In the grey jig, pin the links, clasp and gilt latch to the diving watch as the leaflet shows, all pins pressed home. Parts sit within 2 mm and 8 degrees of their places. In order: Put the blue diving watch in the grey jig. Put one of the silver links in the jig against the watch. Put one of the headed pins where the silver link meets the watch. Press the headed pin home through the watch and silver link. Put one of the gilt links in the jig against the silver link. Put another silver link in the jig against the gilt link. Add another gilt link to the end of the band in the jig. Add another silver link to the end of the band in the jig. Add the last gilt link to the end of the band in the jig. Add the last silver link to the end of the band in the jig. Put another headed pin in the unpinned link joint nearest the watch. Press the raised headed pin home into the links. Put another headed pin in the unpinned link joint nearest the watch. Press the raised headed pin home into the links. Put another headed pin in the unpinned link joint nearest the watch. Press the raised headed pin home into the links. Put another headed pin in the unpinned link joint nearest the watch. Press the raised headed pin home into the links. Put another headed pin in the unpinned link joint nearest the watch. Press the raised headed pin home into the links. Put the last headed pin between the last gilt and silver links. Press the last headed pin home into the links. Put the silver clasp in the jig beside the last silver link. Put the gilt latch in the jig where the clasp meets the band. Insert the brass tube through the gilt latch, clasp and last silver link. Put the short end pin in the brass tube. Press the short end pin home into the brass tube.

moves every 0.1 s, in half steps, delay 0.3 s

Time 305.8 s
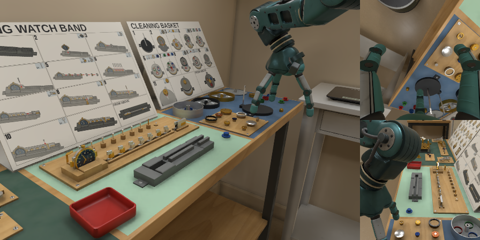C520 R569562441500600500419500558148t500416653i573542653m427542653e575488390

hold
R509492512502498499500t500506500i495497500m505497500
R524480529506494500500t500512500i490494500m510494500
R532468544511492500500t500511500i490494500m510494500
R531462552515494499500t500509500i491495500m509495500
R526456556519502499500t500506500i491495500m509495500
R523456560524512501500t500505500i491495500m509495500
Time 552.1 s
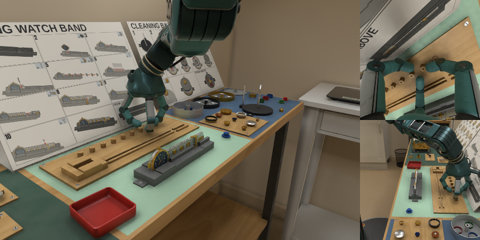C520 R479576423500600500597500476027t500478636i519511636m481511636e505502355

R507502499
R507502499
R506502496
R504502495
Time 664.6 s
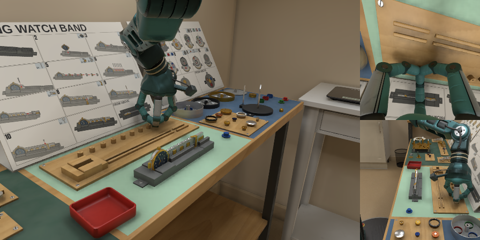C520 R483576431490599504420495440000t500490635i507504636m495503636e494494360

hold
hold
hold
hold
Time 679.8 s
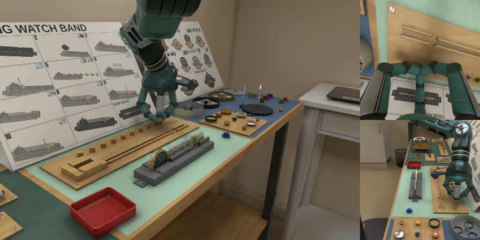C520 R485574432494600502423497437000t500491637i507504637m494504637e493494360

R500500500502486510500
R497500501502486510500
R497500501502486510500
R500500500503488508500
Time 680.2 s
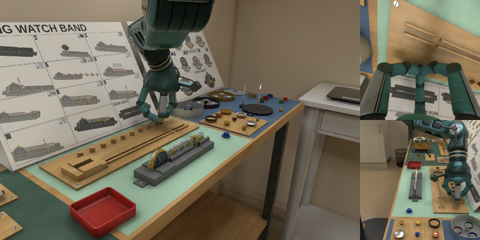C520 R484574432487599503430493429000t500491637i507504637m494504637e497499356

R500500500504490506500
hold
hold
hold
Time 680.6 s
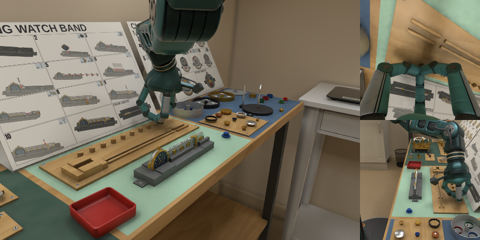C520 R484574432481598503437490423000t500491637i507504637m494504637e499502354

hold
R497502501499500502500
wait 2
R500500500
R498502499
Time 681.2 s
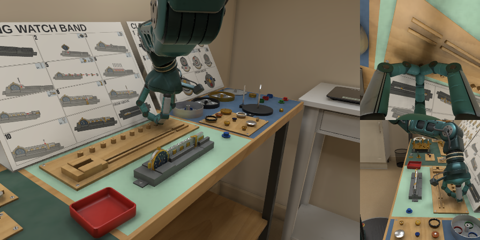C520 R483574432479598503439490422000t500491637i507504637m494504637e500503353

hold
hold
hold
hold
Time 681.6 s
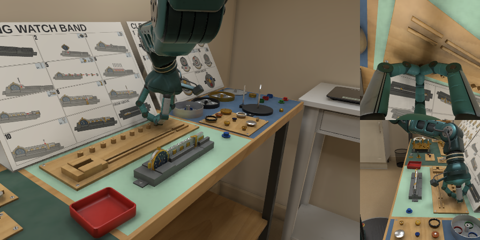C520 R483574432479598503439489422000t500491637i507504637m494504637e500502354

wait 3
R500502500
hold
hold
R498500499
hold
hold
R500500500
hold
hold
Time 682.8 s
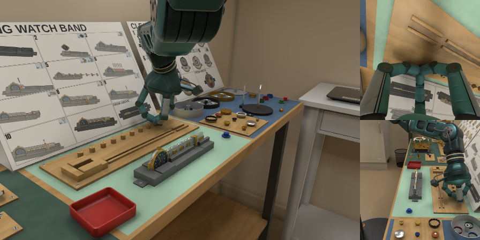C520 R483575432479598503439489422000t500491637i507504637m494504637e500502354

hold
hold
R500502500
hold
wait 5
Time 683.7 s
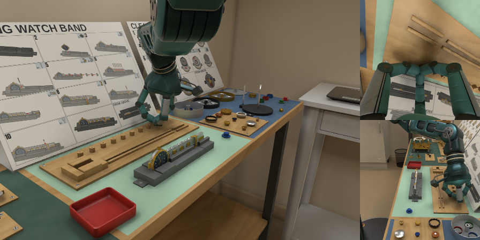C520 R483575432479598503439489422000t500491637i507504636m494504637e500502354

hold
Ri497499499m502499498
Rt500501499i499499499m500500499
Rt500498500i502501500m497502500
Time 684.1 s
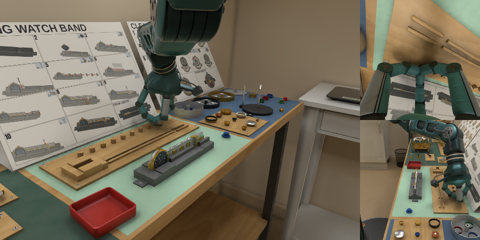C520 R483575432479598503439489422000t500491637i507504636m494504637e500502354

Rt500495500i505503500m495503500
hold
Rm497502499
R501500498
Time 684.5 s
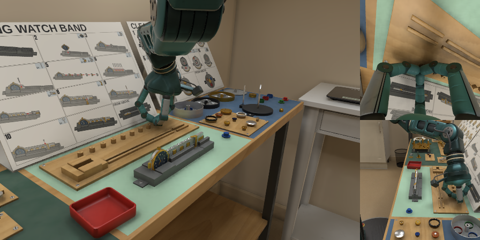C520 R483575432479598503439489422004t500489637i509505636m491505637e500502354

hold
hold
hold
hold
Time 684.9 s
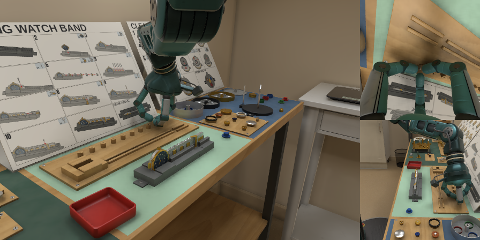C520 R483575432479598503439489422011t500486637i512507637m488507636e500502354

hold
Rt500498500i501501500m499501501
R500498500501498498500
R500498500501492494500
R500498500500484491500
R500498500501476487500
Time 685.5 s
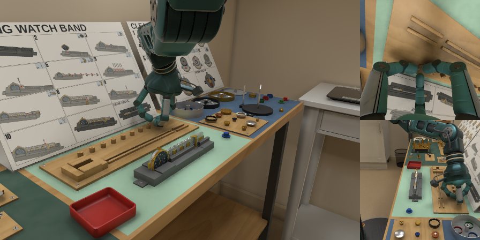C520 R483575432479598503439489422012t500485637i513507637m488507636e500502354

R501500498500472485500
R502502496501472483500
R503500499501472483500
R501500498500474485500
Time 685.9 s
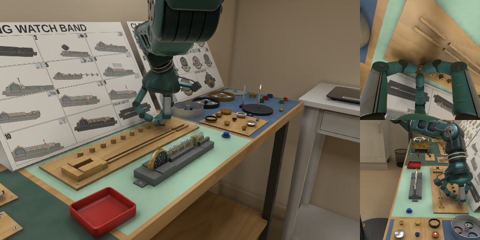C520 R483575432487599501449494414014t500484637i513508637m487507637e499502354

R501500498500480489500
R501500498501488494500
hold
R500500500
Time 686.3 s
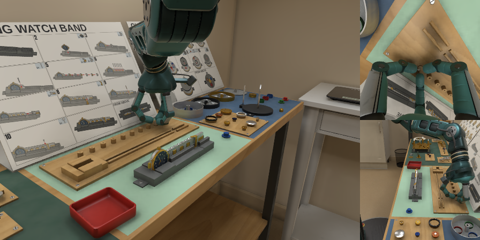C520 R484575431499600500468499405014t500484637i513508637m487507637e497502353

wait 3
R500502500t500502499i498499499m502499499
Rt500503498i497498498m503498498
R500502500t500502499i499499499m502499499
R499504502i500500501m500500501
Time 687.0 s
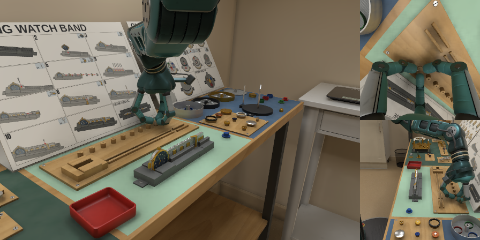C520 R484575431500600500470500405014t500484637i513508637m487507637e497503353

Rt500500501m499501501
R500502500
hold
hold
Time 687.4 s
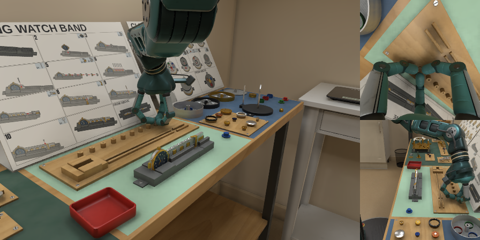C520 R484576431500600500470500405010t500487636i511507636m489506636e497502353

hold
hold
R498502499
hold
R500500500
